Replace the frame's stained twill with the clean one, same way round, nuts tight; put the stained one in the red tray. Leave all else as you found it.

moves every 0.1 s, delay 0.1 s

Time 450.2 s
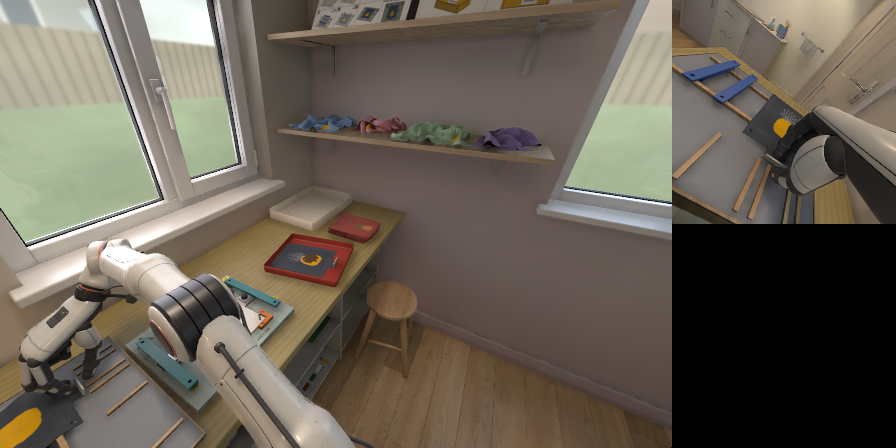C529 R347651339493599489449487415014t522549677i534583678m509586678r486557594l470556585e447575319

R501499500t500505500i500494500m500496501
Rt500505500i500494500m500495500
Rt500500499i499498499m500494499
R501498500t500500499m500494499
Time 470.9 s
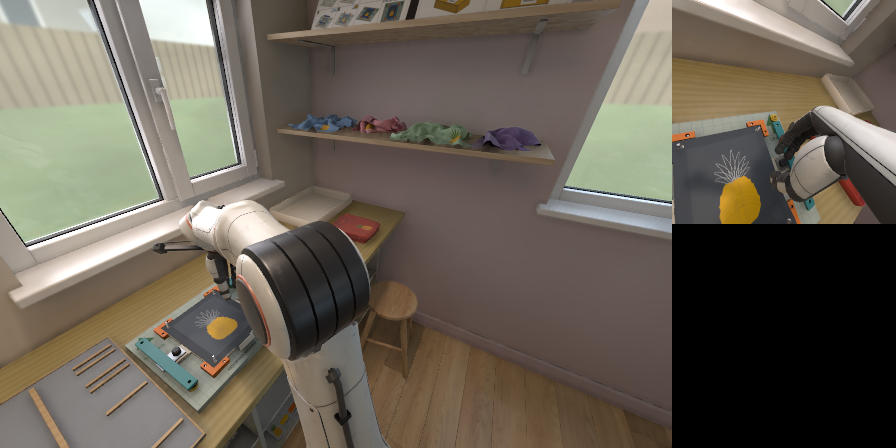C529 R420633397501599488486512598032t521540677i534592678m509593678r486557594l469555585e492539295

R523500508503518498500
R523500509503518498500
R522500509503518498500
R522501509503519498500
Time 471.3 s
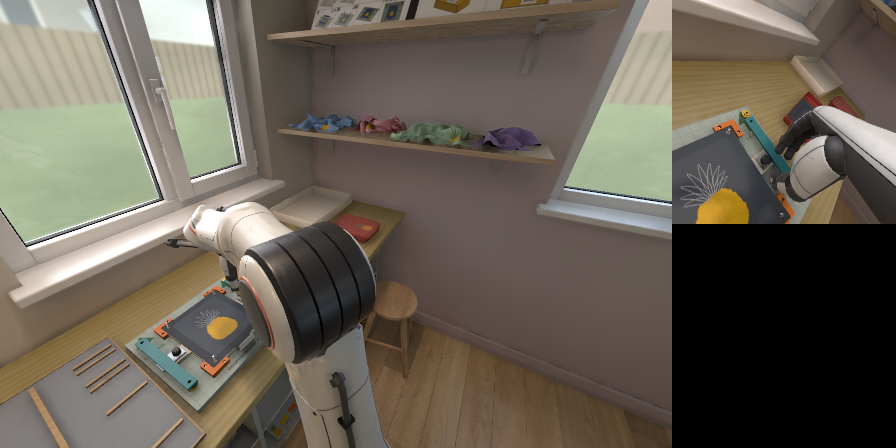C529 R431634402498600494518506598032t521540677i534592678m509593678r486557594l469555585e492539295

R519505508503518498500
R516511506503517498500
R510518503502513498500
R503522500501509498500
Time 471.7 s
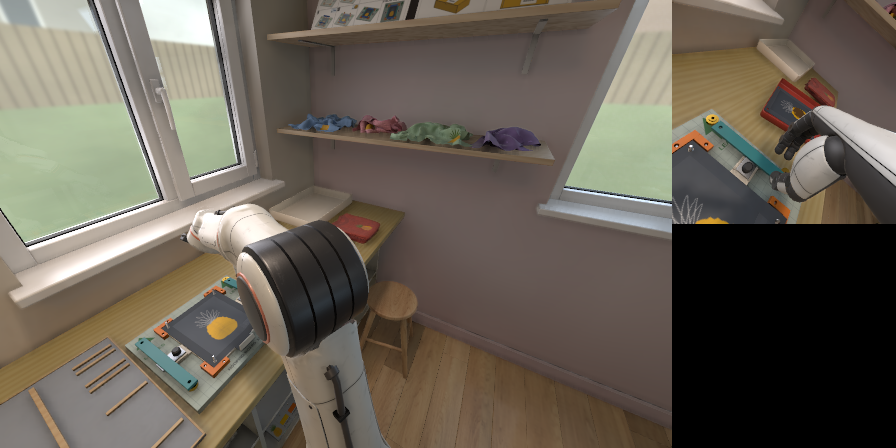C529 R439637405498600499544502590032t521540677i534592678m509593678r486557594l469555585e490540298

R500516499
hold
R501499499500500499500
hold
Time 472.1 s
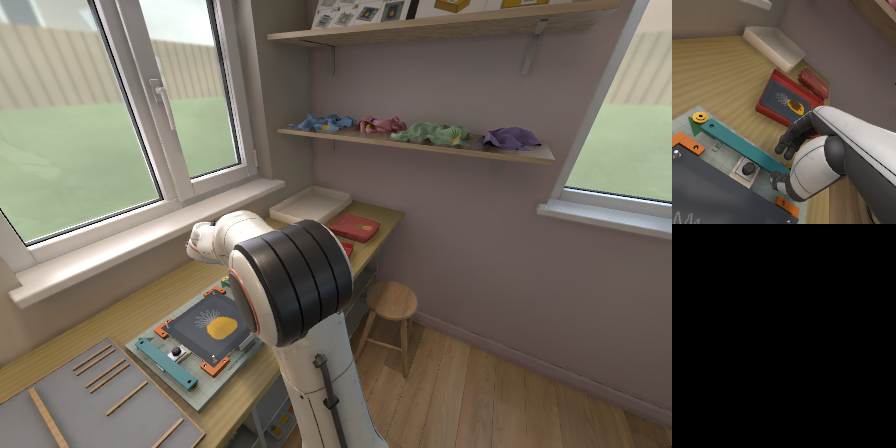C529 R439643405500600499549501587032t521540677i534592678m509593678r486557594l469555585e488541300

hold
hold
hold
R503497495499504501500
R506495491498509502500
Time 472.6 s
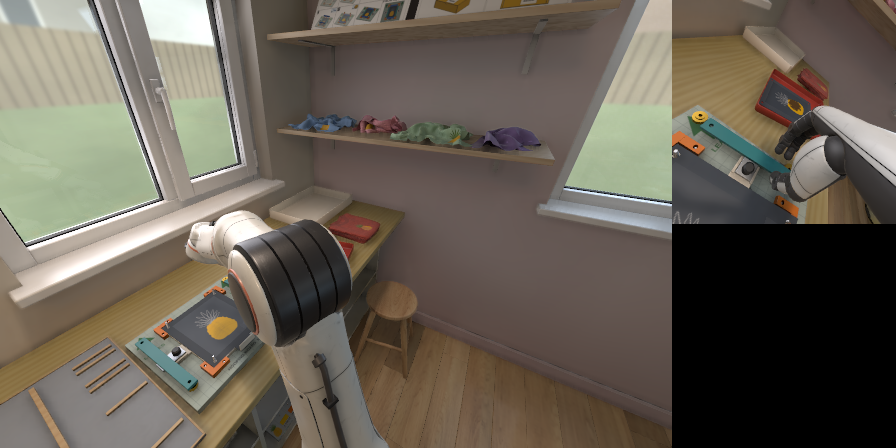C529 R439642404500600498551501586032t521540677i534592678m509593678r486557594l469555585e488541300

R507494488497512503500
R508495487496513503500
R508496489496514502500
R507497490496514503500
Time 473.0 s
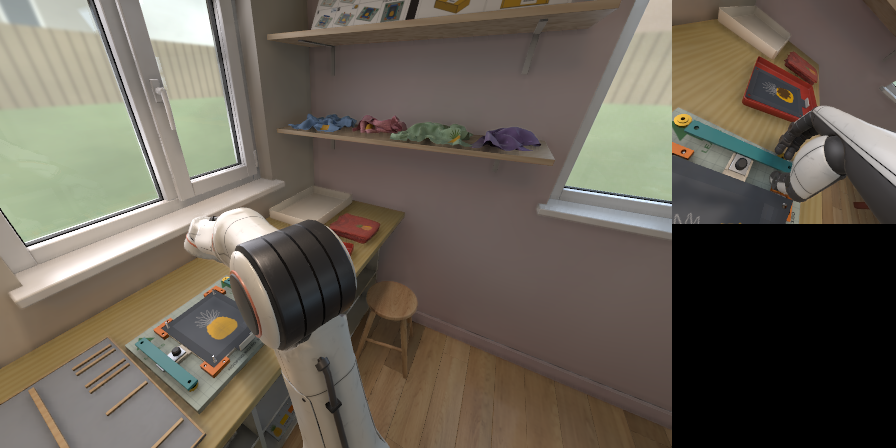C529 R442641400495600495564507576032t521540677i534592678m509593678r486557594l469555585e489540299

R506499491496515503500
R507500491496515503500
R506501491496515504500
R506500491496514504500
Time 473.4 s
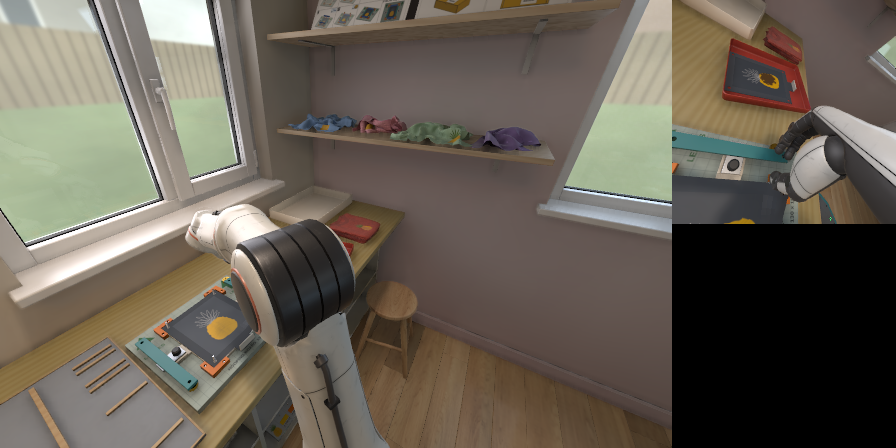C529 R444640395487599491581516557032t521540677i534592678m509593678r486557594l469555585e489541300

R507500491497514504500
R507500491497514505500
R507500490497515505500
R507500491498515504500
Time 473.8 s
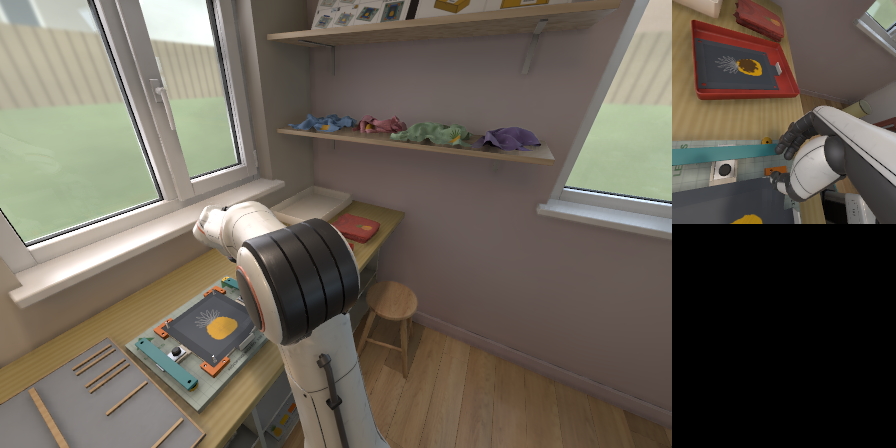C529 R446641392479597491589523540032t521540677i534592678m509593678r486557594l469555585e490540300

R507500490498514505500
R506500490498514505500
R506500490498514505500
R506500490499514505500
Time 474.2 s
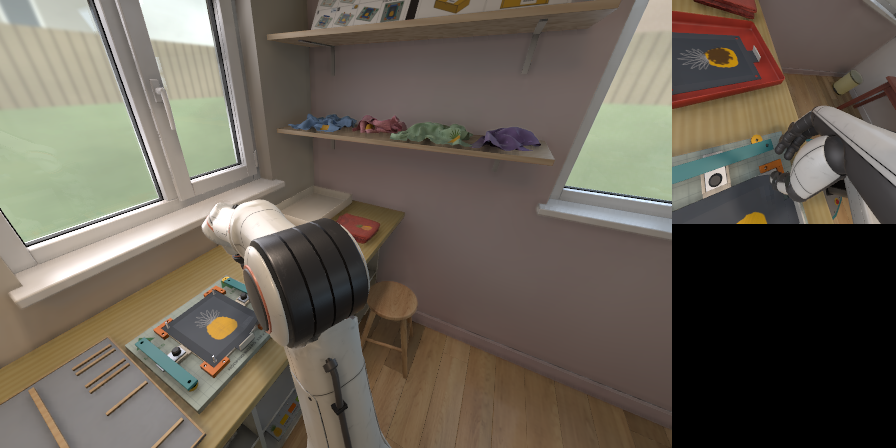C529 R448641387469595495594532515032t521540677i534592678m509593678r486557594l469555585e492539298

R506500492499512504500
R504500494499508503500
R503500496499504501500
hold
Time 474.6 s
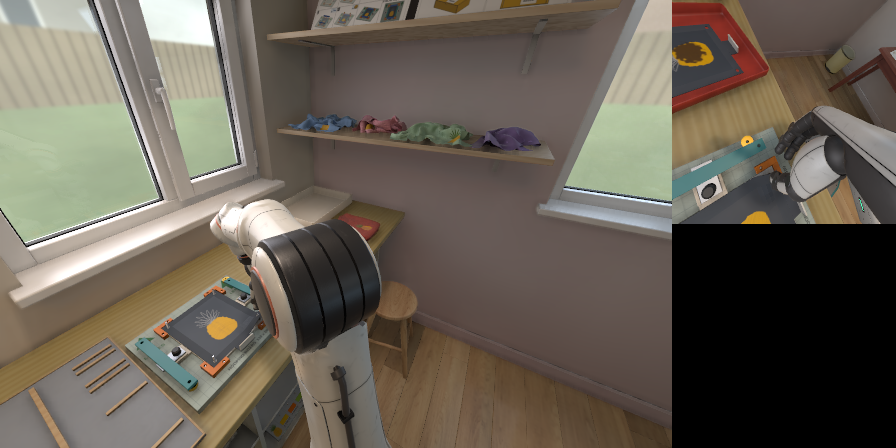C529 R449641385464593499593536503032t521540677i534592678m509593678r486557594l469555585e494539296

R500499500500500500500
hold
R501501500
R501506499
R501510499
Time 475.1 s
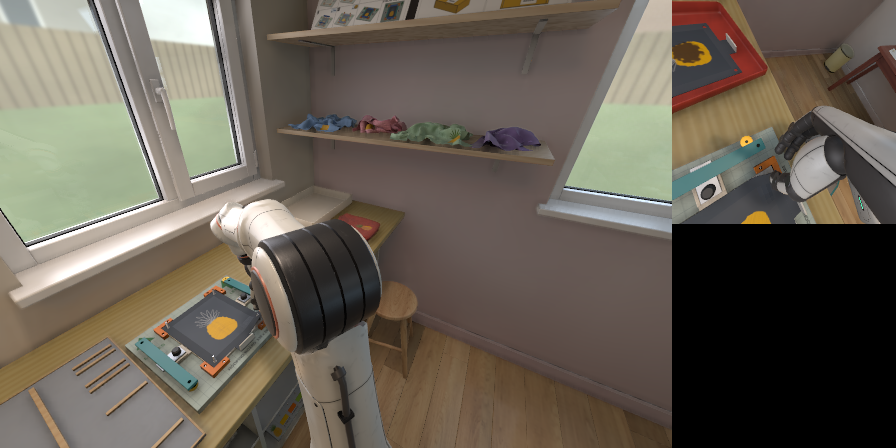C529 R449641385464593499593536503032t521540677i534592678m509593678r486557594l469555585e494539297

R501509500
R503505501
R504503501t500501500
R503503502
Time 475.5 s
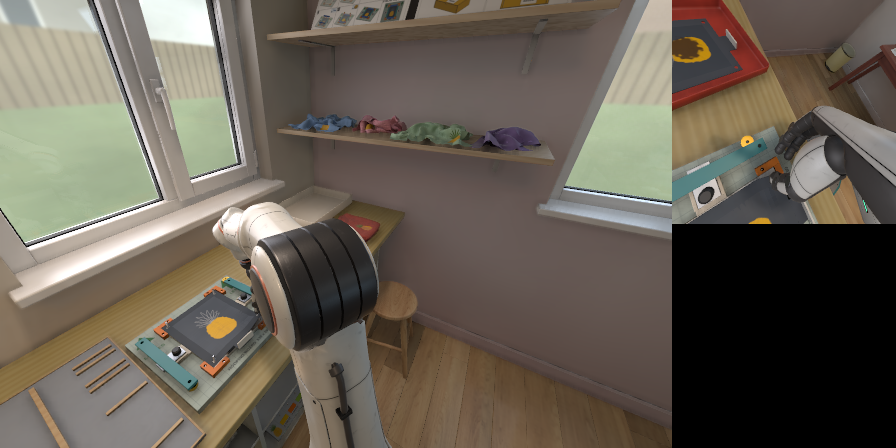C529 R450645385464593499593536503032t521539677i534592678m509593678r486557594l469555585e494539298

R503503502
R503503502t501503500
R503500501t502505500
R502496501
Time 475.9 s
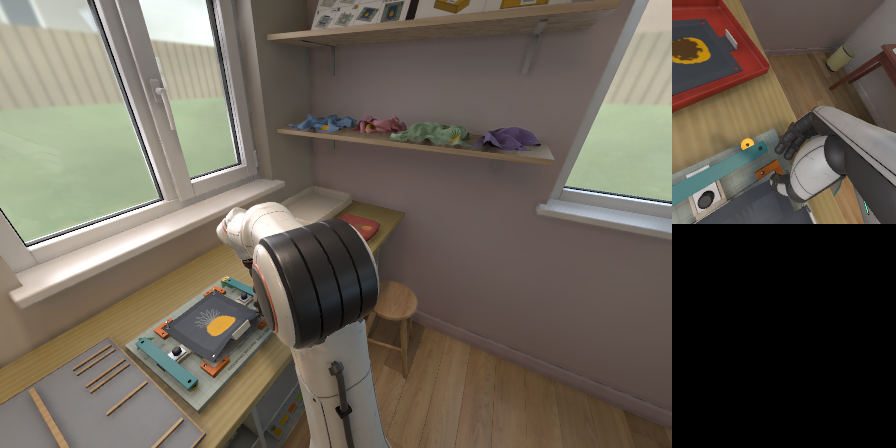C529 R451645386463593499593537503035t520536677i534592678m509593678r486557594l469555585e494539298

R500488499t502506499
R498483497
R498487497t500499500
R499496498
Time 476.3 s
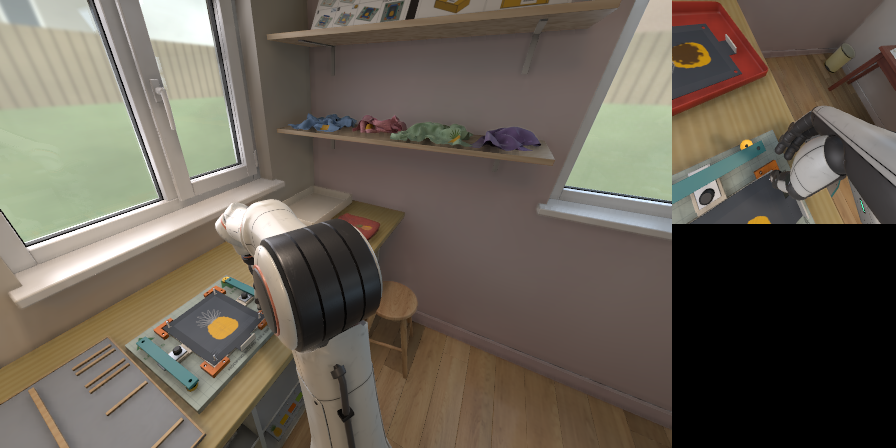C529 R451640386464593499593536502029t522543676i534592678m509593678r486557594l469555585e495539296

hold
Rt500499500
hold
hold
hold
R500500499
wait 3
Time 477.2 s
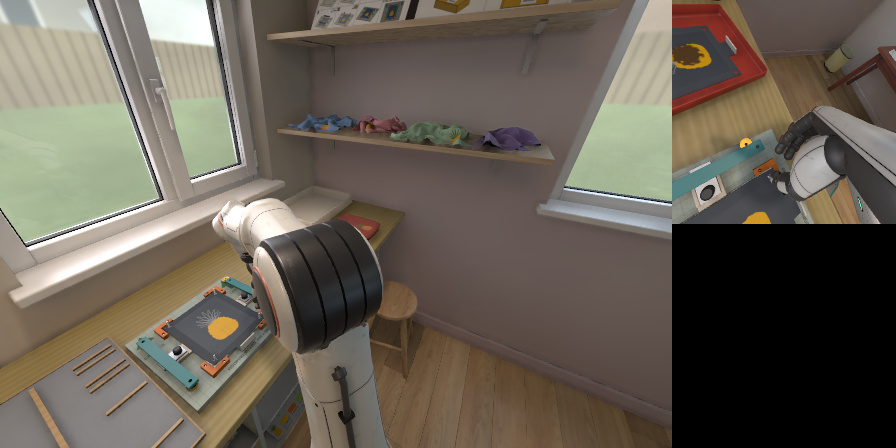C529 R450640385464593499593536503031t521541677i534592678m509593678r486557594l469555585e495539296

R498497503500495499500
R496496506500490497500
R494497509501487495500
R493498511501485495500
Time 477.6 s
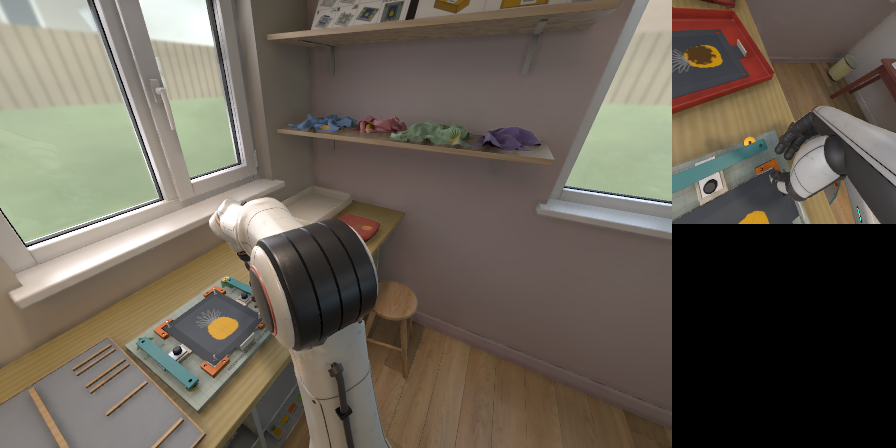C529 R449639388469595495594532515031t521541677i534592678m509593678r486557594l469555585e493539298

R492499512502484495500
R491499512502483494500
R491499511503483495500
R492499511503484495500
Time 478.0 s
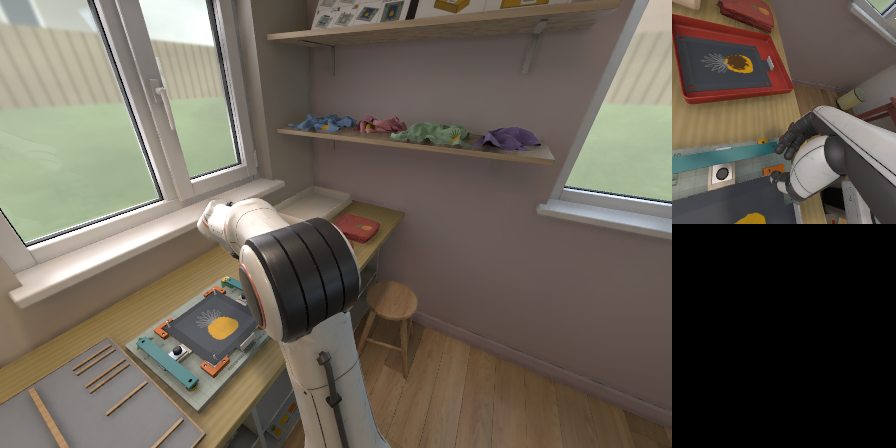C529 R446639393479597490589523539031t521541677i534592678m509593678r486557594l469555585e489541301

R493499510503484495500
R492499511504483496500
R492499511504483496500
R492499510504484496500
